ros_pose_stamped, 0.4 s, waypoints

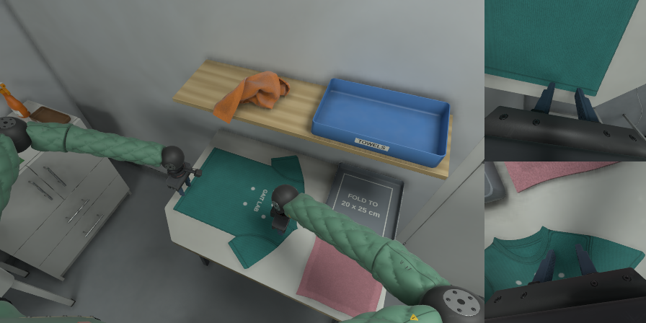R 640 -371 54, 0 0 -100, -99 16 0, 39. L 709 53 54, 0 0 -100, -99 16 0, 39. Base. Camera 170 -420 1072, 57 22 -79, 27 -96 -7
right_pose: {position: {x: 0.6398, y: -0.3709, z: 0.0541}, orientation: {x: 0.647, y: -0.763, z: 0.001, w: 0.001}}
right_gripper: {position: 0.0391}
left_pose: {position: {x: 0.7090, y: 0.0533, z: 0.0542}, orientation: {x: 0.648, y: -0.762, z: 0.000, w: 0.000}}
left_gripper: {position: 0.0391}
base: {forward: 0.0000, left: 0.0000, turn_left: 0.000}

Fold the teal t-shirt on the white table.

right_pose: {position: {x: 0.6399, y: -0.3755, z: 0.0141}, orientation: {x: 0.647, y: -0.763, z: 0.001, w: 0.001}}
left_pose: {position: {x: 0.7119, y: 0.0547, z: 0.0148}, orientation: {x: 0.648, y: -0.762, z: 0.000, w: 0.000}}
